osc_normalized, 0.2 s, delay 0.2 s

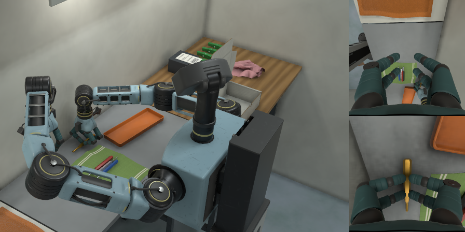R 597 -125 1, -1 0 -100, -100 0 1, 4, tips 19 -9 109, 19 11 108, -19 10 109, -19 -10 108. L 493 187 230, 0 0 -100, 100 -3 0, 27, tips 19 22 131, 19 -22 131, -19 -22 131, -19 22 131. Base. Camera -365 991 1162, 38 -73 -57, -86 -50 7

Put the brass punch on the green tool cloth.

[-0.207, 0.082, 0.071, -0.001, 0.000, -0.015, 1.00, 0.000, 0.006, -0.005, 0.000, -0.009, -0.004, 0.000, -0.010, -0.004, 0.000, 0.009, -0.005, 0.000, 0.000, 0.000, 0.000, 0.000, 0.000, 0.51, 0.000, 0.000, 0.000, 0.000, 0.000, 0.000, 0.000, 0.000, 0.000, 0.000, 0.000, 0.000, 0.000, 0.000, 0.000]
